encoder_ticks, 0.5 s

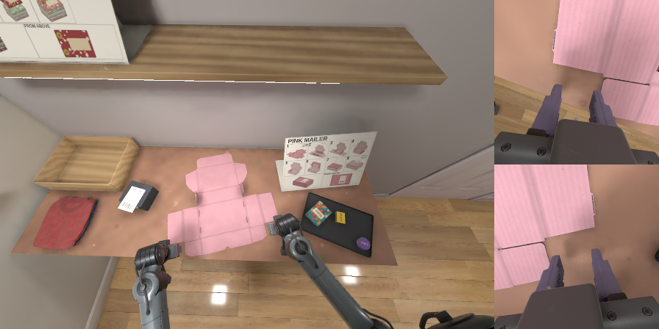R joints -20 9 -18 111 13 -82 11, 326 -183 38, 14 -1 -99, -6 -100 0, 40. L joints -18 -3 8 109 -7 -82 -6, 354 274 39, 14 -1 -99, -6 -100 0, 40. Torso joints 742. Base. Camera 224 -18 878, 47 -13 -87, -27 -96 0
1822,2148,1838,3312,2196,1114,2168,40,1845,2010,2139,3284,1969,1111,1985,40,742,0,0,2048

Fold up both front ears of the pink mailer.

1835,2142,1821,3264,2200,1148,2179,39,1846,2020,2128,3243,1979,1150,1995,40,742,0,0,2048
